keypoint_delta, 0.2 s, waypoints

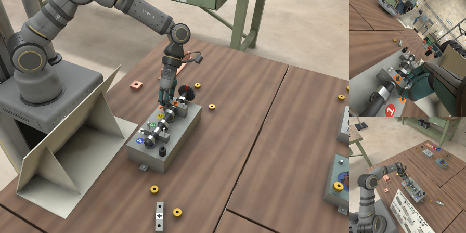R -17 674 756, 2 100 -3, -45 -2 -89, 14, tips 14 25 104, 18 52 105, 4 52 105. Base. Camera 1635, 0 70 71, 100 0 0

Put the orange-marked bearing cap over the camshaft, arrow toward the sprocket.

R500500500503500504499500496t500499500i501502500m500502500 B500500500
